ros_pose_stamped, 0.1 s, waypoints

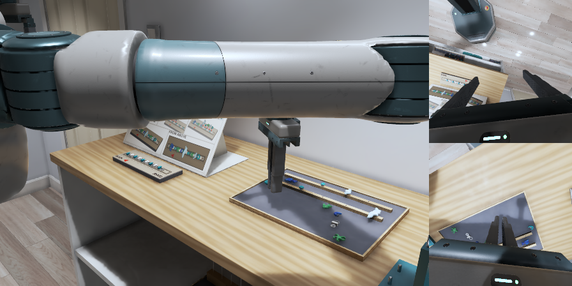R 481 -457 65, 0 1 -100, 84 54 1, 10. L 502 285 303, 0 0 -100, 0 100 0, 128. Base. Camera -302 -592 456, 88 32 -34, 34 -94 -1
right_pose: {position: {x: 0.4807, y: -0.4567, z: 0.0650}, orientation: {x: -0.481, y: -0.877, z: -0.004, w: 0.000}}
right_gripper: {position: 0.0097}
left_pose: {position: {x: 0.5023, y: 0.2846, z: 0.3029}, orientation: {x: 0.000, y: -1.000, z: 0.000, w: 0.001}}
left_gripper: {position: 0.1280}
base: {forward: 0.0000, left: 0.0000, turn_left: 0.000}

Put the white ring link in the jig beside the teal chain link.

right_pose: {position: {x: 0.4631, y: -0.5244, z: 0.0608}, orientation: {x: -0.362, y: -0.932, z: -0.001, w: -0.002}}
right_gripper: {position: 0.0098}
left_pose: {position: {x: 0.5024, y: 0.2845, z: 0.3030}, orientation: {x: 0.000, y: -1.000, z: 0.000, w: 0.001}}
base: {forward: -0.0002, left: 0.0005, turn_left: 0.000}
